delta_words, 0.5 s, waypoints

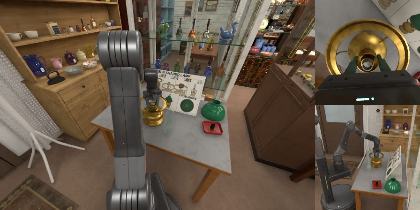R -32 511 631, 0 100 0, 91 0 42, 56. Camera 643, 0 62 78, 100 0 0

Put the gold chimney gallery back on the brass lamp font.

R down 1 cw 7 open 14
